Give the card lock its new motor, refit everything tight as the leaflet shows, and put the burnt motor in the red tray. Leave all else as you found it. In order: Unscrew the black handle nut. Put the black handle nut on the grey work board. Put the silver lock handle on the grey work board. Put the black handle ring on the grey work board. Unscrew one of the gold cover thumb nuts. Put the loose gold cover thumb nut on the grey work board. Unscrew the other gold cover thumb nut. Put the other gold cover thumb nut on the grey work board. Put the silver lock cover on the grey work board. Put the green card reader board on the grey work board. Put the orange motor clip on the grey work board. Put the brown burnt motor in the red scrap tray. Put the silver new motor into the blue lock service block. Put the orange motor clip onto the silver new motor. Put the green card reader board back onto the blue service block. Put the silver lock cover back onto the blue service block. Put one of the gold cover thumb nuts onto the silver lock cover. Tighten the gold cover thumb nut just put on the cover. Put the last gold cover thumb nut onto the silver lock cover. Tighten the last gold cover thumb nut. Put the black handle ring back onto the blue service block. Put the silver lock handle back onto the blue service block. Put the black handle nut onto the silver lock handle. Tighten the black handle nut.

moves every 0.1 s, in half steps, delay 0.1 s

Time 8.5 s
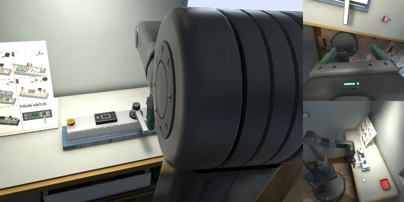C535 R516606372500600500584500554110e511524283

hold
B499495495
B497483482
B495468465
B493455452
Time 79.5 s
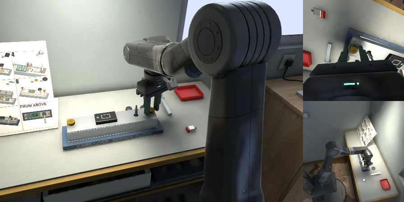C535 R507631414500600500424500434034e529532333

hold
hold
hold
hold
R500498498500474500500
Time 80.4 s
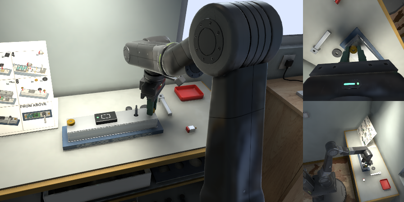C535 R507631414500600500474500403023e529532333

R500498498500384500500
R500498498500384500500
R500498498500384500500
R500498498500384500500
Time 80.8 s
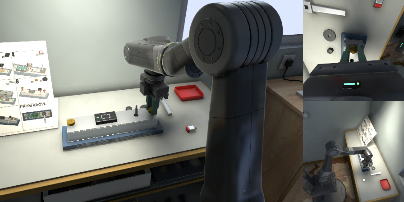C535 R507631414500600500567500426023e529532333

R500498498500384500500
R500498498500382500500
R500498498500382500500
R500498498500384500500
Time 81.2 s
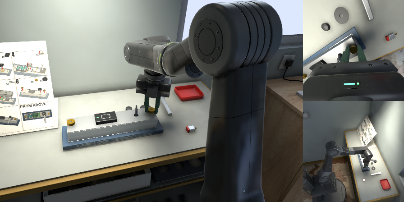C535 R506631414500600500600500506023e529532333

R502498498500384500500
R502498498500384500500
R502498498502384500500
R502498498502384500500
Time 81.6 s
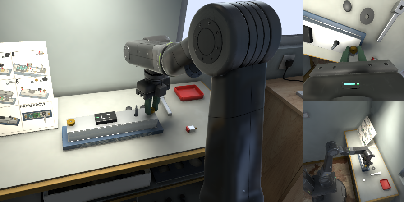C535 R506631414500600500558500581023e529532333

R502498498500384498500
R502498498500382498500
R502498498502382500500
R502498498500384500500
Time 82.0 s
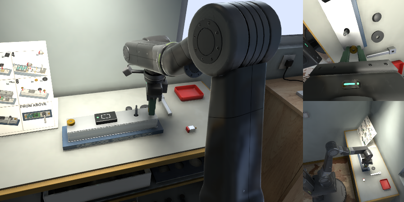C535 R506631414500600500484500599023e529532333

R502498498500384500500
R502498498500384500500
R502498498500384500500
R502498498500384500500
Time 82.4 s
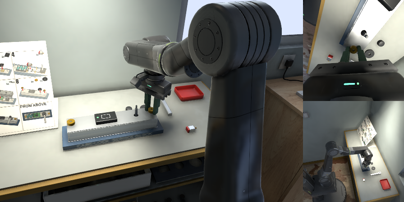C535 R506631414500600500413500550023e529532333

R502498500500384500500
R502498500500410500500
R500498500500456500500
hold
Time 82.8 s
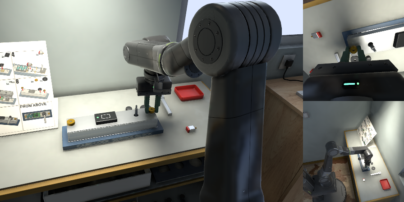C535 R507631414500600500402500479023e529532333

hold
R502498500502502500510
hold
hold
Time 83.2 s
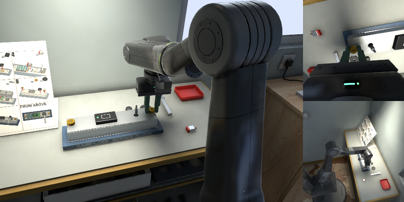C535 R507631414500600500403500477025e529532333

R500498498
R500500498500508500500
R500500498500550500500
R500498498500594502500
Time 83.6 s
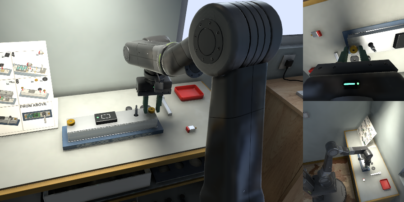C535 R507631414500600500401500485033e529532333

R500498498500612502500
R502498498500616500500
R500498498500616500500
R500498498500616500500
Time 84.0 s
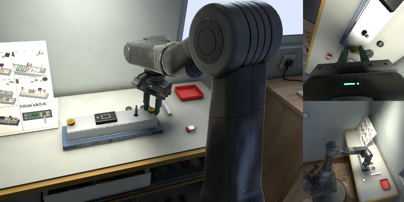C535 R507631414500600500424500565033e529532333

R500500498500616500500
R500500498500616500500
R502498498500616500500
R502498498500616500500
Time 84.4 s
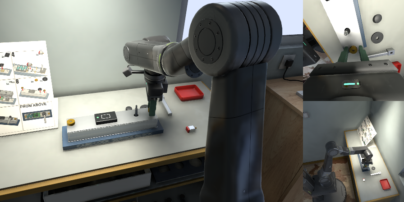C535 R506631414500600500502500600033e529532333

R500498498500616500500
R500498498500616500500
R500498498500618500500
R502500498500618502500
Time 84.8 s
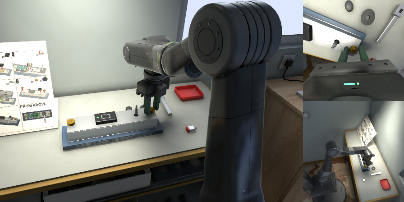C535 R506631414500600500579500561033e529532333

R502500498500616502500
R500498498500616500500
R500498498500616500500
R500498498500616500500
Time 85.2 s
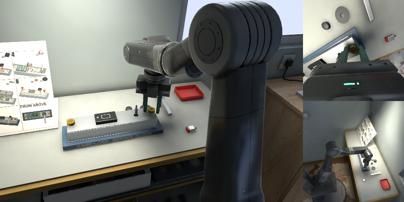C535 R506631414500600500597500477033e529532333

R502498498500616500500
R500498498500616500500
R500500498500616500500
R500500498500616500500
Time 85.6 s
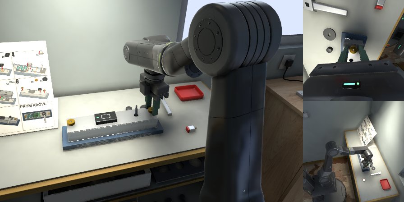C535 R507631414500600500543500410033e529532333

R500498498502616500500
R502498498502616500500
R502498498500616500500
R500498498500610500500
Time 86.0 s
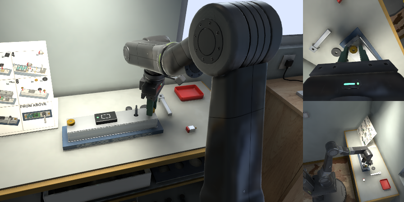C535 R507631414500600500457500410033e529532333

R500498498500568500500
hold
hold
R500500498500500500500
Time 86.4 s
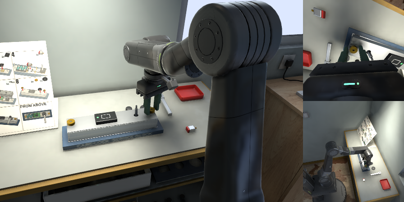C535 R507631414500600500424500434033e529532333

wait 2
R502498498502500500467
hold
R500498498
hold
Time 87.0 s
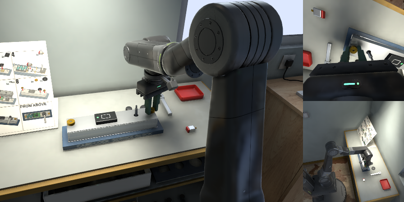C535 R507631414500600500424500435023e529532333

R500498498500492500500
R500498498500450500500
R500498498500406500500
R500498498500388500500
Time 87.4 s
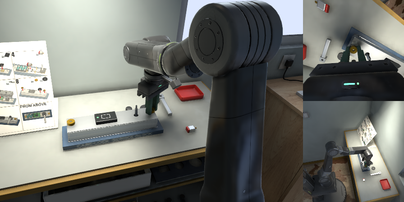C535 R507631414500600500444500417022e529532333

R500498498500384500500
R500498498500384500500
R500498498500384500500
R500498498500384500500
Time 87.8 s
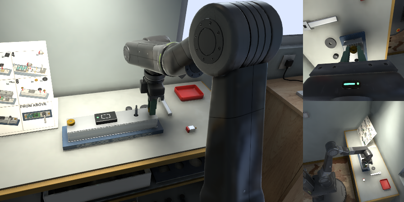C535 R507631414500600500529500404022e529532333

R500498498500384500500
R500498498500382500500
R500498498500382500500
R500498498500384500500
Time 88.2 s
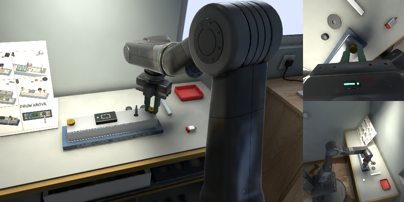C535 R506631414500600500596500473022e529532333

R500498498500384500500
R502498498500384500500
R502498498500384500500
R502498498500384500500
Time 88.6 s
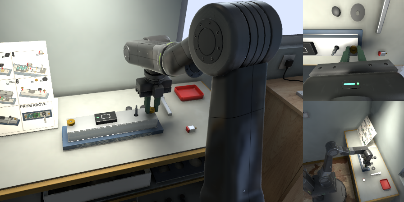C535 R506631414500600500588500548022e529532333

R500498498500384500500
R500498498500384500500
R500498498500382500500
R502498498500382500500
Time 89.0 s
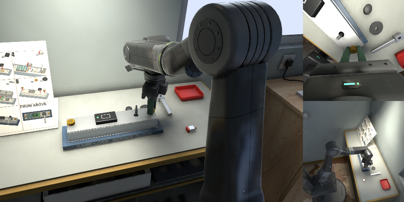C535 R506631414500600500518500598022e529532333

R502498498500384500500
R502498498500384500500
R502498498500384500500
R500498498500384500500
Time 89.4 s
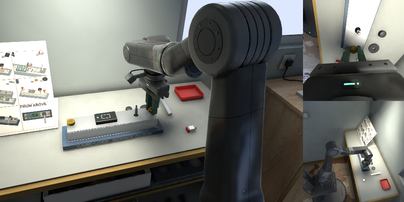C535 R506631414500600500434500575022e529532333

R500498498500384500500
R500498498500384500500
R502498498500390500500
R502498498500432500500
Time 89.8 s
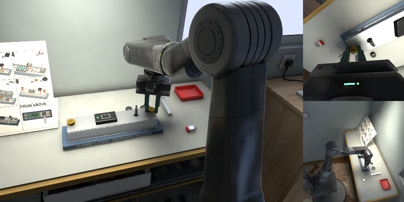C535 R506631414500600500400500497022e529532333

R502498498500478500500
hold
R500498498500500500500
R500498498500500500511
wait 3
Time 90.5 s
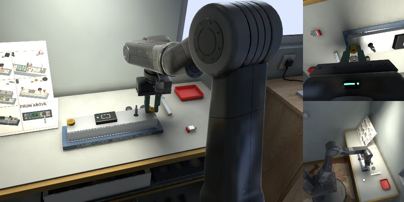C535 R506631414500600500403500478022e529532333

hold
hold
R502500498500508500500
R502500498500550500500
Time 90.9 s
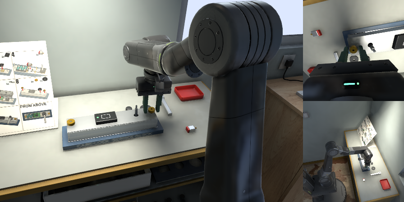C535 R506631414500600500402500479033e529532333

R500498498500594500500
R500498498500612500500
R500498498500616500500
R502498498500616500500
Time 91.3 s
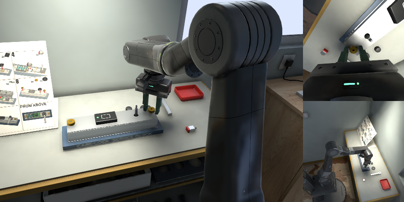C535 R506631414500600500411500546033e529532333

R502498498500616500500
R500500498500616500500
R500500498500616500500
R500498498500616500500
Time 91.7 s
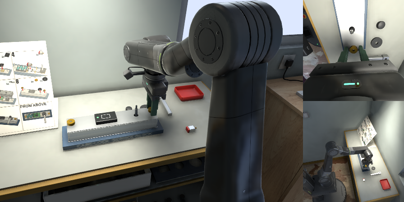C535 R507631414500600500480500598033e529532333

R502498498500616500500
R500498498500616500500
R500498498500616500500
R500498498500616500500
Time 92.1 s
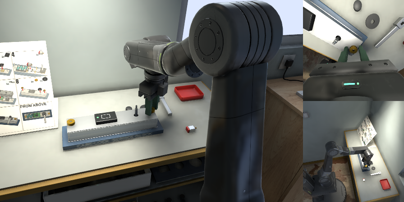C535 R506631414500600500563500577033e529532333

R502498498500616500500
R502500498500618500500
R500500498500618500500
R500498498500616500500
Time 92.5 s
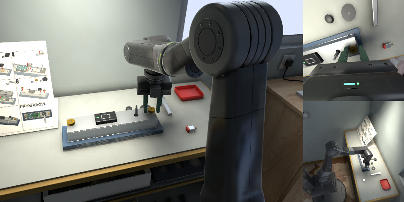C535 R507631414500600500600500499033e529532333

R500498500500616500500
R500498500500616500500
R502498498500616500500
R502498498500616500500
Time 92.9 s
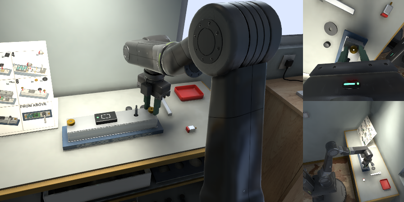C535 R506631414500600500562500422033e529532333

R500500498500616500500
R500500498502616500500
R500498498502616500500
R500498498500616500500
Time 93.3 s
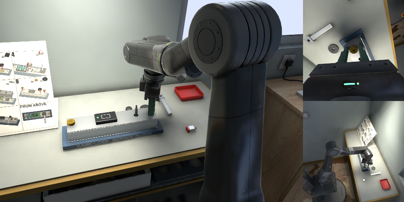C535 R507631414500600500478500402033e529532333

R500498498500608500500
R502498498500568500500
hold
hold
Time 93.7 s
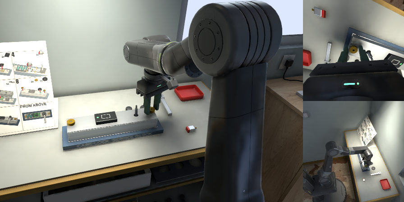C535 R507631414500600500425500434033e529532333

hold
R500500498502500500467
hold
R500498498500500500500
hold
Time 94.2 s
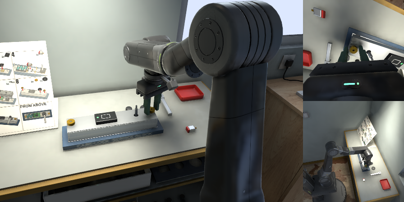C535 R507631414500600500424500434033e529532333

hold
hold
R502498498500474500500
R502498498500426500500
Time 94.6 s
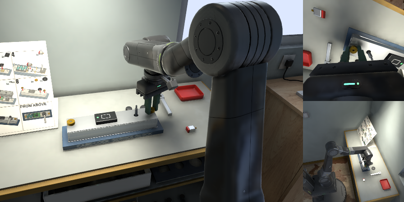C535 R506631414500600500426500432024e529532333

R502498498500396500500
R502498498500388500500
R500498498500386500500
R502498498500384500500
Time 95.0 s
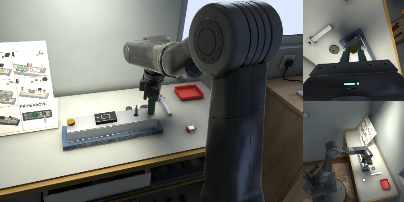C535 R506631414500600500495500400024e529532333

R502498498500384500500
R502498498500384500500
R502498498500384500500
R502498498500386500500
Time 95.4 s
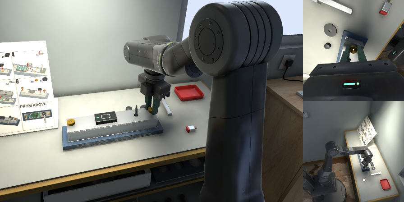C535 R506631414500600500574500433024e529532333

R502498498500386500500
R502498498500384500500
R500498498500384500500
R500498498500386500500
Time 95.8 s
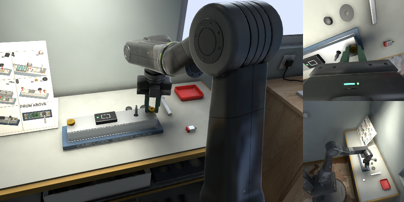C535 R507631414500600500597500525024e529532333

R500496498500386500500
R500494498502384500500
R500494498502410500500
R502496498500458500500
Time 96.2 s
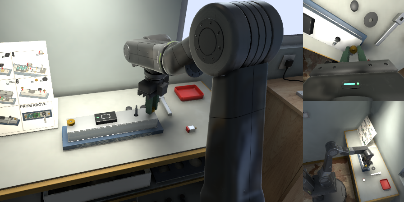C535 R506630414500600500554500584024e529532333

hold
hold
R500500498
hold
hold
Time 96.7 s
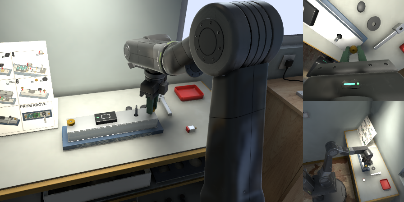C535 R507630414500600500546500589024e529532333

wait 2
R500478498
R504460498500508500500
R518466502500542500500
R531486507500576500500
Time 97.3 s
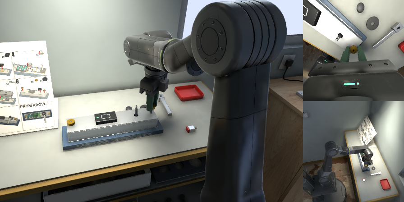C535 R507626414500600500548500588024e530531331

R541508508500598500500
R547522509500608500500
R547532509500610500500
R545538511500610498500
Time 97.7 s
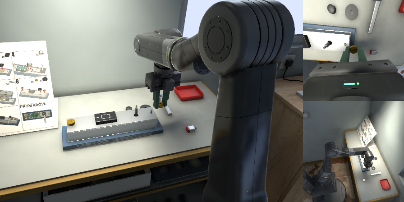C535 R515627416500600500593500537024e533531333

R543548508500602498500
R536556506500586500500
R522558502502552500500
R508556501502520500500
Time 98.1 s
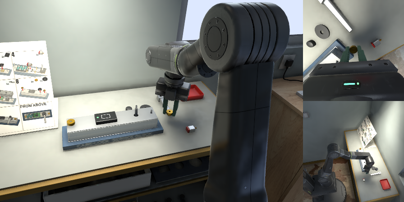C535 R524637418500600499593500462024e534533338

R502542498
R500524498
hold
R500500498
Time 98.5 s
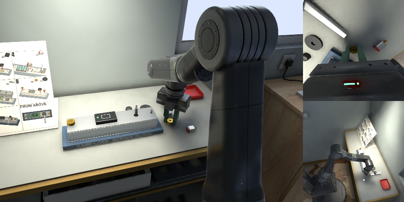C535 R525647418500600500589500454024e533536342

hold
hold
hold
R500498498500500500512
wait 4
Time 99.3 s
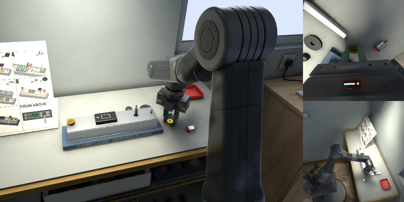C535 R525647418500600500589500454035e533536343

hold
R500496498
R500478498
R498456498500502500500
R488436495500506500500
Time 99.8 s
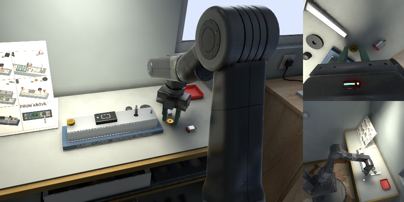C535 R525644418500600500589500454036e533535342

R473426491500514500500
R444430480500528500500
R416442473500542500500
R401456470500550500500
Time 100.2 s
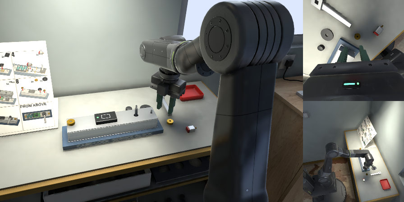C535 R516629415500600500580500440036e533532334

R395464467500554500500
R393472465500554502500
R391478467500556502500
R391482467500556502500
